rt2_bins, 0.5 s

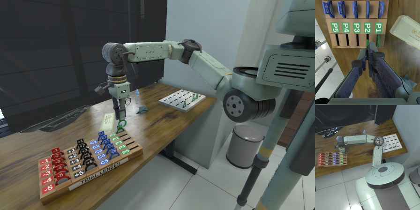R 648 161 137, 0 0 -100, 95 -32 0, 3. Base. Camera 237 523 451, 49 -75 -44, -83 -55 2

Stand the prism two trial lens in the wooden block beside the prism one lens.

0 129 128 112 128 128 128 255 128 128 128
